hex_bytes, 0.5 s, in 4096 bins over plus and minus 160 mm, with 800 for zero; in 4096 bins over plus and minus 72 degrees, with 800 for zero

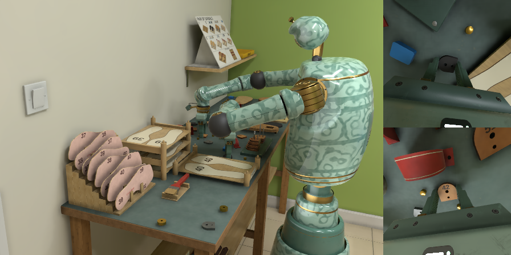R 68 633 1911, 1 100 0, 27 0 96, 41. L 174 633 1623, 1 100 0, 1 0 -100, 38. Base. Camera 645, 1 30 95, 100 -2 0

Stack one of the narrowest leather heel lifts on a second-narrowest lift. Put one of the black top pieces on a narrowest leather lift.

8037FD650800800800FDC7E18285D77FE7FC7FFBD7800800800
